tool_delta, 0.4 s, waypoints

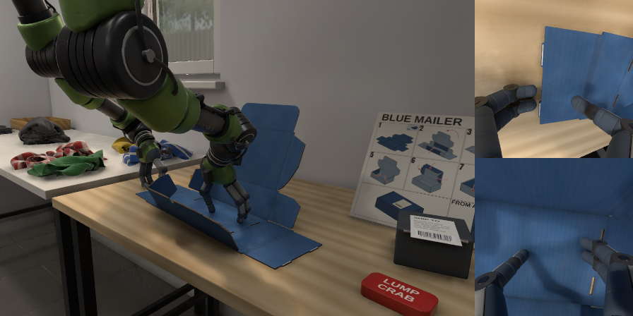R -26 310 800, 16 97 17, 81 -3 -59, 79, tips 0 -47 144, 12 47 147, -12 50 145. L -255 318 1020, 19 96 -21, 64 -29 -71, 46, tips 0 32 129, 12 -31 131, -12 -31 131. Base. Camera 330, 0 21 98, 100 -1 0

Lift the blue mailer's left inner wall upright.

R496500511500500500503t500495501i500500500m500498502 L501515510501500500499t500500500i500500500m500500500 B500500500
